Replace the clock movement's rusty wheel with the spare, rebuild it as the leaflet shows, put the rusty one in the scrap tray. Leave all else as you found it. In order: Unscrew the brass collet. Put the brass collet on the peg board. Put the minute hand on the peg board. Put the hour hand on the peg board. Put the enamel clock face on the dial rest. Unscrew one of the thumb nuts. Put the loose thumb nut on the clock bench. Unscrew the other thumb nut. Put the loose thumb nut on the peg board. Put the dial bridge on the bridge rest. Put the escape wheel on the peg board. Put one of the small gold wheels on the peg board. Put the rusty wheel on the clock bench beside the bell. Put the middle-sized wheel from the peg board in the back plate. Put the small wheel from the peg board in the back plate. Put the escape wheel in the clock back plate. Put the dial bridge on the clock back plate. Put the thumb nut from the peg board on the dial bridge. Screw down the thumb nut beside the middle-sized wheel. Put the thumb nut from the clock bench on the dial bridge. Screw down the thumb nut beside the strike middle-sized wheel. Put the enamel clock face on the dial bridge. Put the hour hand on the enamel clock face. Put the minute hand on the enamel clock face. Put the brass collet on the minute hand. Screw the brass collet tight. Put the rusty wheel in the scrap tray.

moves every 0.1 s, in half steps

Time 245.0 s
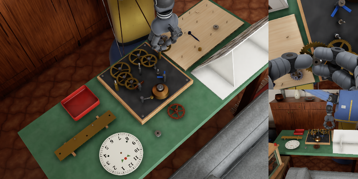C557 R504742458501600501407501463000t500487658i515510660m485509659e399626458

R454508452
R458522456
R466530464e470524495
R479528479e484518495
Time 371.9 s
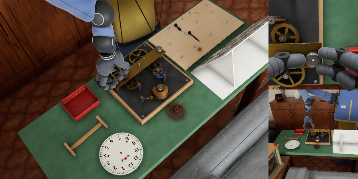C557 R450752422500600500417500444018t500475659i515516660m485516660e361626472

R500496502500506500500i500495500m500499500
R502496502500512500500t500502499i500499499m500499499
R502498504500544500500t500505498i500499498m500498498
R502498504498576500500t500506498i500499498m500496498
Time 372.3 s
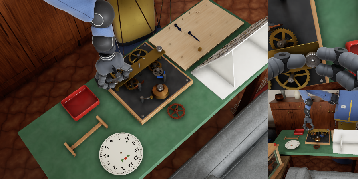C557 R450752422500600500406501466016t500477658i515515660m485515660e361628472

R502496502498590500500i500498499e490518496
R502496502500594502500i500497499
R502496502500596502500t500505499m500495498
R502496502500596500500t500505498e492520494
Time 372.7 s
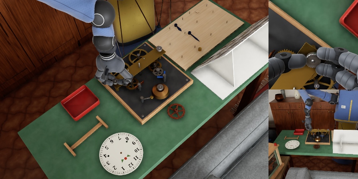C557 R450752421500600500407500537015t500478658i515515660m485515660e359632470

R502496502500594500500t500504498
R502496502500594500500i500497498e494518494
R502496502498594500500
R502496502498594500500e496518494
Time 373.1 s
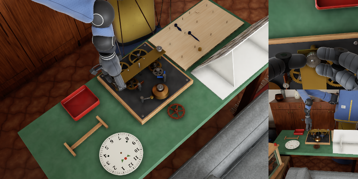C557 R450752422500600500455500589015t500478658i515515660m485515660e357635470

R502496502500594500500
R502496502500594500500e496516494
R502498502500594500500
R502496502500594500500e498516494
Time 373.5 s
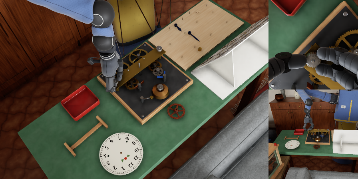C557 R450752422500600500526500597015t500478658i515515660m485515660e356638469

R502496502500594500500
R502496502500594500500e498516494
R502496502500594500500
R502496502500596500500e500516494
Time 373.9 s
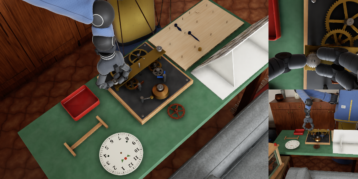C557 R450752422500600500584500555015t500478658i515515659m485515660e355641468

R502496502500596500500
R502496502500594500500e498514496
R500496502502594500500
R502496502500594500500e496514496
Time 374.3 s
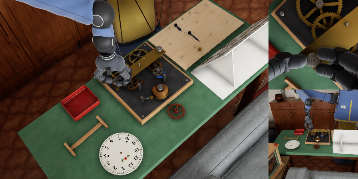C557 R450752422500600500600500494015t500478658i515515660m485515660e355643467

R502496502500594500500
R502496502500594500500e498512496
R500496502500594500500
R502496504500594500500e498514496
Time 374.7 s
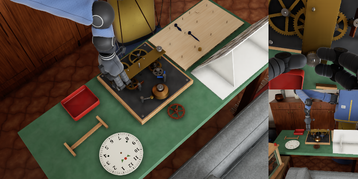C557 R450752421500600500564500423014t500477658i515515659m485514660e354646466

R502498504500594500500
R502496502500594500500e498514496
R500496502500578500500
R500496502500540500500t500503499i500500499m500494497
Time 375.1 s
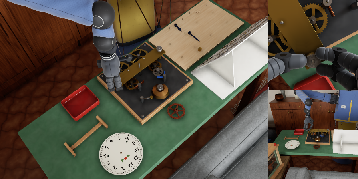C557 R450752421500600500508500400014t500478658i515513659m485516660e354648466

Rt500504499
hold
hold
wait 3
Ri500499500
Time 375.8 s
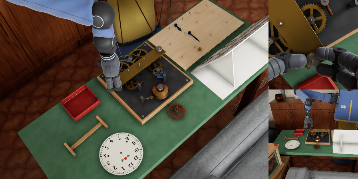C557 R450752422500600501507501400014t500478658i515513659m485516660e354648466

Rt500502500i500499500m500497499
Rt500499500i500501500m500501500e502492502
Rt500498500i500502500m500502500
Rt500497500i500503500m500503500
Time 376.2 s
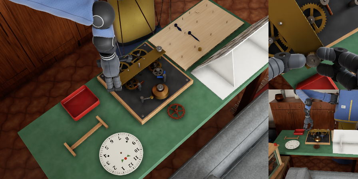C557 R450752421500600501507501400018t500476658i515515660m485517661e354646466

Rt500496500i500504500m500504500
Rt500492500i500512500m500510500
R502496504t500495500i500512500
Rt500499500i500509500
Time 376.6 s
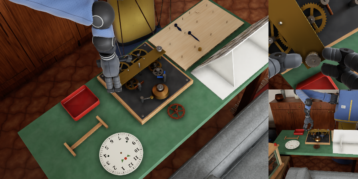C557 R450752422500600500507500400034t500469658i515525660m485526661e354646466

Ri500503500
hold
hold
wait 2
R502480502e504476508
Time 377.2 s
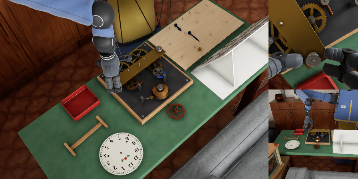C557 R450752422500600501507501400033t500471658i515527660m485527661e354646466

R502464502e507456514
R500456504e501466514
R500462504e500484508
R500478502
